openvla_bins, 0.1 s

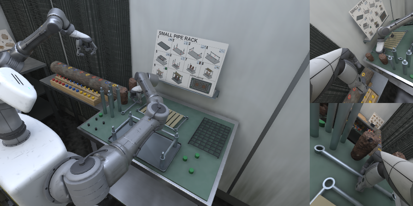R -129 -5 1218, -4 80 60, -85 -34 40, 2, tips 17 35 122, 19 60 124, 7 47 71, -11 45 63. L -396 -281 1030, -4 80 60, -87 27 -42, 21, tips 16 -25 122, 17 -77 124, 6 -47 80, -11 -44 72. Base. Camera 745, 4 -80 -60

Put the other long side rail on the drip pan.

131 124 120 128 128 128 0 128 128 128 128 128 128 128 128 128 128 128 128 128 128 128 128 128 128 50 128 128 128 128 128 128 128 128 128 128 128 128 128 128 128
